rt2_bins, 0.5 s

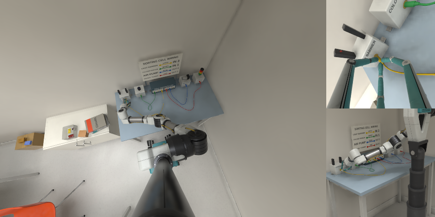R 653 251 47, 76 -2 -65, -65 1 -76, 8, tips 0 -14 200, 8 4 199, -7 4 198. Base. Camera 29 -16 1180, 35 -10 -93, -27 -96 0

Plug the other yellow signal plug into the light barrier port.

0 132 128 129 128 128 128 255 128 128 128 128 128 128 128 128 128 128 128 128
